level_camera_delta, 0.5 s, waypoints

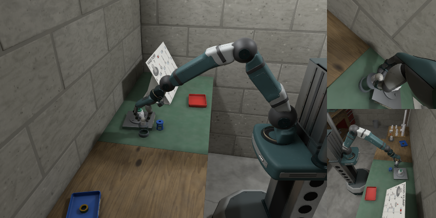R -104 711 1077, -4 100 1, -97 -4 25, 26, tips 15 27 124, 22 68 125, 4 68 125. Base. Camera 1572, 0 52 85, 100 0 0

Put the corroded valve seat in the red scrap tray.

R500485501500500500511t500493501i499506500m500507500 B500500500
